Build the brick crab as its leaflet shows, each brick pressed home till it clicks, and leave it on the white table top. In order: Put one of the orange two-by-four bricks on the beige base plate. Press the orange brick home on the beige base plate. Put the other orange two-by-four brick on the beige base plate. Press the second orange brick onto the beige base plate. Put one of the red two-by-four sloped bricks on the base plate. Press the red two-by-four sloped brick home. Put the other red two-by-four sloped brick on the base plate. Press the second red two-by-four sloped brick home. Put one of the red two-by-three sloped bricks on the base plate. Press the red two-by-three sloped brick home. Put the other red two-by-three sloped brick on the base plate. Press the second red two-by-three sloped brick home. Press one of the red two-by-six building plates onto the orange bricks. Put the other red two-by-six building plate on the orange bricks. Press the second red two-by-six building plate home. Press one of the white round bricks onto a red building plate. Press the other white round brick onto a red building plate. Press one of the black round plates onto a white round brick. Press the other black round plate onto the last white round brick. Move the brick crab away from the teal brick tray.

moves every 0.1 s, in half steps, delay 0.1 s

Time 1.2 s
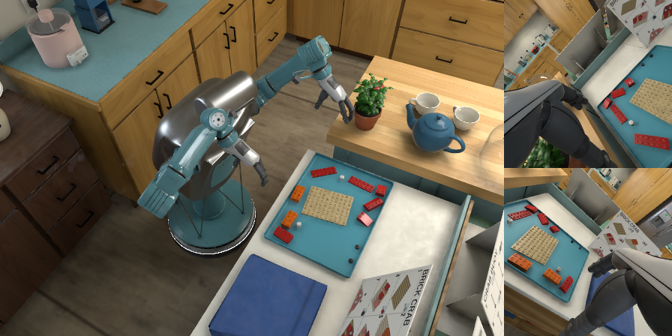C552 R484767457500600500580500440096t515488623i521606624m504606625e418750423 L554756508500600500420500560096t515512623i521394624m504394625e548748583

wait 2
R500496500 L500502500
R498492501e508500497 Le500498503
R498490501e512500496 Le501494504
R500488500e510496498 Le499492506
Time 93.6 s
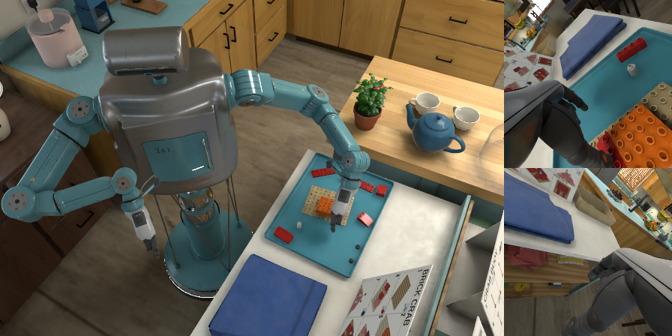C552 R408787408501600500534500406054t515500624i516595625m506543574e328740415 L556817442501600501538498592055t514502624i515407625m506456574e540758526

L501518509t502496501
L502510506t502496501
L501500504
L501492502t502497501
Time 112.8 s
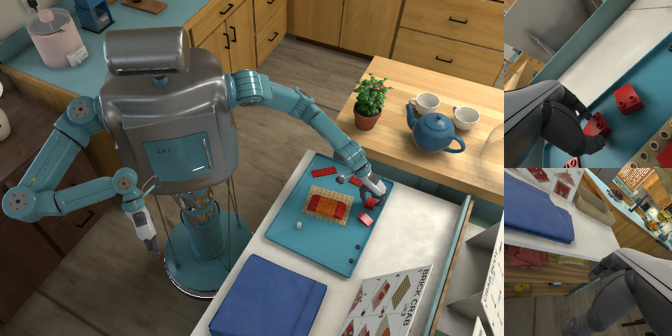C552 R409787408500600500534500406054t515500624i516595625m506543574e328740415 L589821460500600500414500550017t515475624i515431625m506456574e528767534

Lt501495499i501505499m500500499
Lt501489497i502511497m500500497
Lt501485496i501515496
Lm500500497
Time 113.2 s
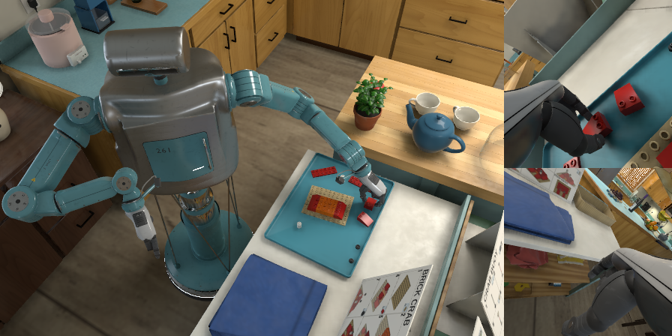C552 R409787408500600500534500406054t515500624i516595625m506543574e328740415 L589821460500600500414500550015t515474624i516432625m506456572e528767534

Lt501486496i501515496m500500497
Lm500500497
Lm500500497
Lt501486497m500500497
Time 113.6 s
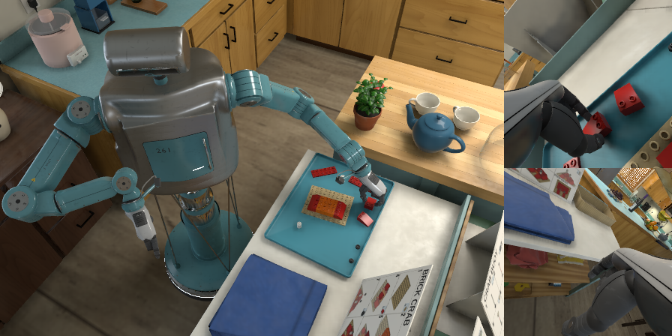C552 R409787408500600500534500406054t515500624i516595625m506543574e328740415 L589821460500600500414500550014t515474624i515433625m507456569e528767534

L497492500
L496478501m500500497
L480468507500498500500
L453470513500494500500m500500497
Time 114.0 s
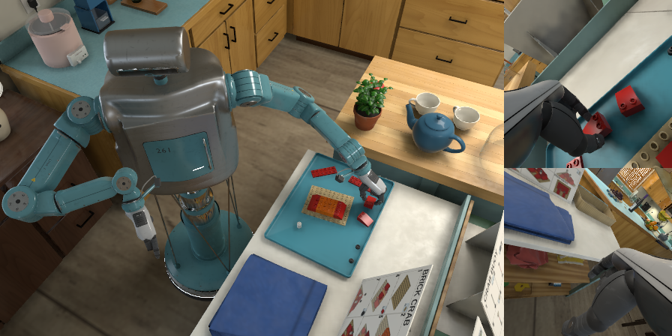C552 R409787408500600500534500406054t515500624i516595625m506543574e328740415 L587817461500600500413500550015t515474624i515433625m507456565e527766535

L428474519500490500500
L416474523500488500500
L416476523501486502500
L423478520501488502500
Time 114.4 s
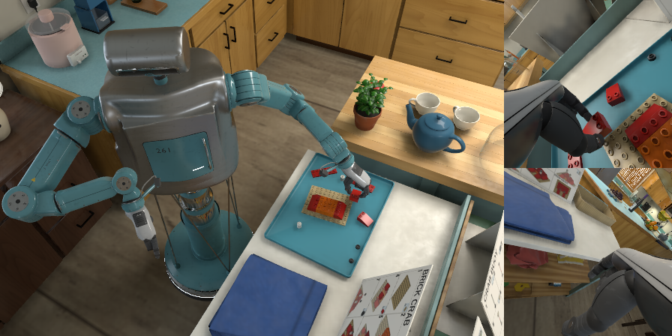C552 R408787408500600500534500406054t515500624i516595625m506543574e328740415 L570811465501600500409501542015t515474624i515433625m507456563e517769542

L442490514501492502500
L467506509500496500500
L488514504
L497508500501500502500
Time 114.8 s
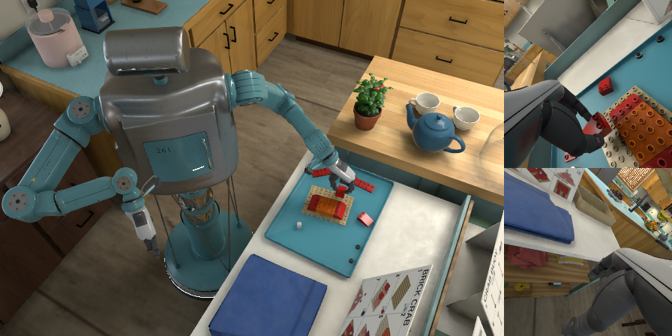C552 R409787408500600500534500406054t515500624i516595625m506543574e328740415 L562811467501600500408501539015t515474624i515433625m507456563e510770544

hold
hold
hold
L500514500497502500500
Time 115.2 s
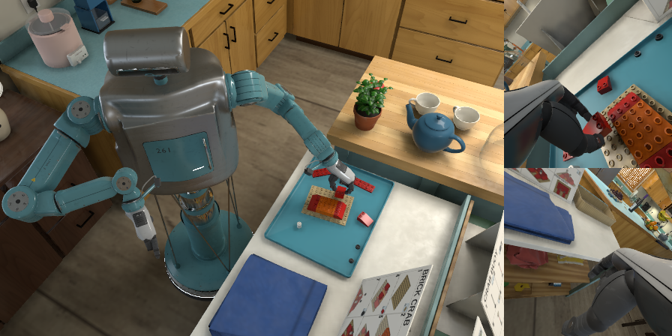C552 R409787408500600500534500406054t515500624i516595625m506543574e328740415 L562811467500600501408500539015t515474624i515433625m507456563e511770544

L502528499
L500532500
L499524498
L499518498
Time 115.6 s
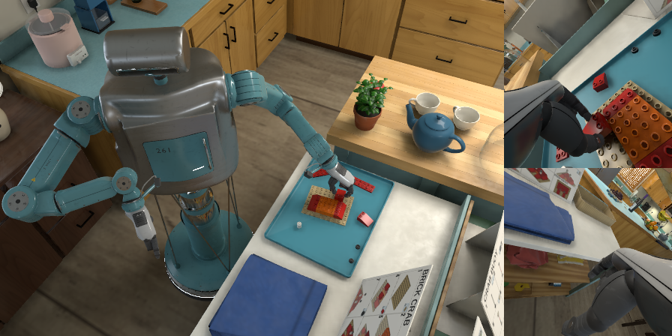C552 R409787408500600500534500406054t515500624i516595625m506543574e328740415 L562817467500600499408500539015t515474624i515433625m507456563e508771544

L499512498
hold
hold
hold
L500506500t501480494i504520494m500499500
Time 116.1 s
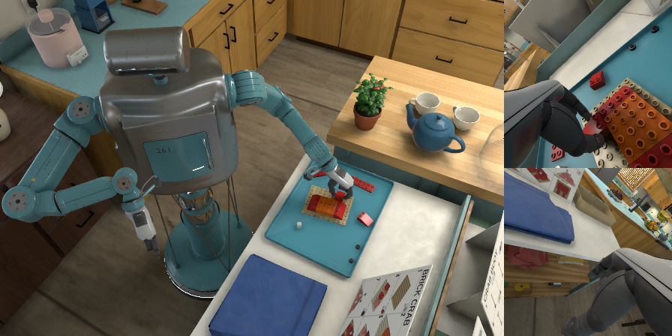C552 R409787408500600500534500406054t515500624i516595625m506543574e328740415 L562818467500600499408501539015t515474624i515433625m507456563e508772543

L498512501t501478493i504521493
L498516501t501477493i504522493
L498520501
hold
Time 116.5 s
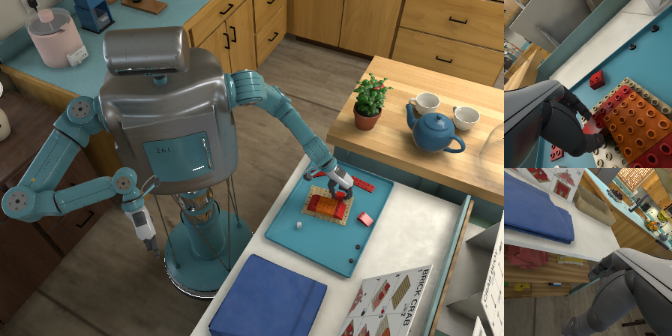C552 R408786408501600500534500406054t515500624i516595625m506543574e328740415 L562819467501600499408501539014t515473624i516433625m507455563e507772543

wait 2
L498510501t501483495i502517495
L500506500t500494499i500506499
L500502500t500501500i500499500
L500500500t500501500
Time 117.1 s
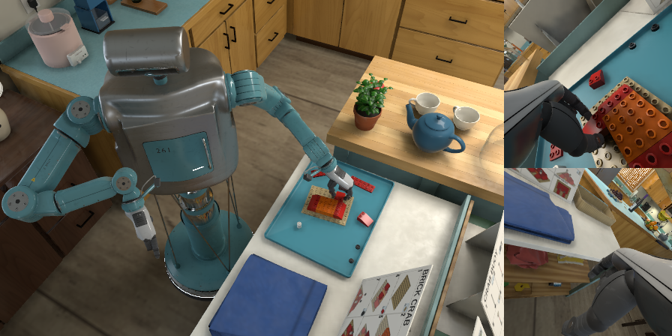C552 R408787408500600500534500406054t515500624i516595625m506543574e328740415 L562819467501600499408501539015t515474624i516433625m507455563e507772543

L500498500t500501500i501498500e506494505
L500494500t500502500i500498500
L502480499t500506500i500495500m500500502
L506468498t500508500i500493500m500501505
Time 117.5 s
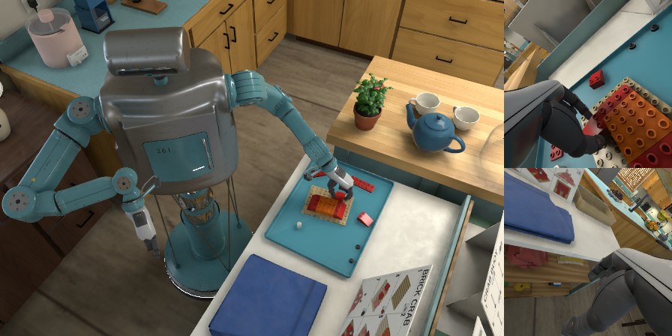C552 R409787408500600500534500406054t515500624i516595625m506543574e328740415 L562818467500600499408500539019t515477624i516430625m507455563e509771544

L525474494t500506500i499494500m500500506
L542490490m500500506
L537506491m500500506
L520516493
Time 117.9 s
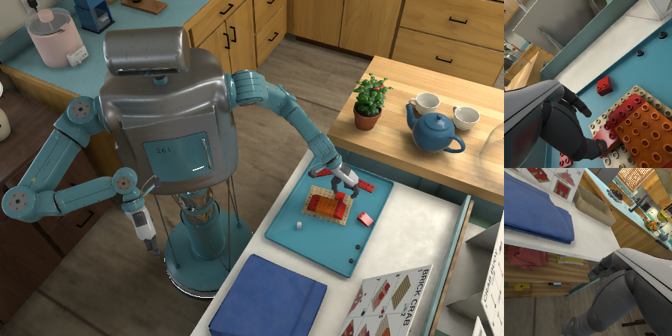C552 R409786408500600500534500406054t515500624i516595625m506543574e328740415 L568814465500600499408500539029t515483624i515423625m507456570e514770541

L504520499
L500518503
L498520504
L498526504503500500500m500501501
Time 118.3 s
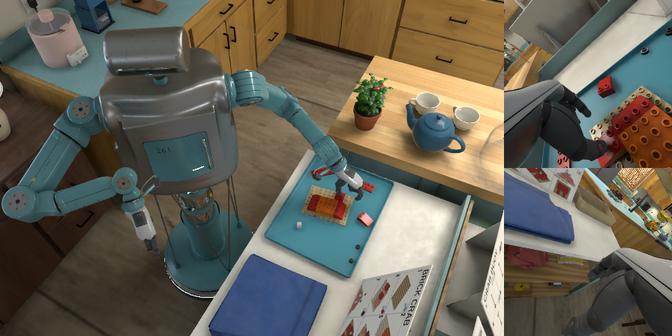C552 R408786408501600500534500406054t515500624i516595625m506543574e328740415 L569817465500600499408501540029t515483624i515423625m507456573e514771541

hold
Lt501501501
L500516503t502501502
L498510501
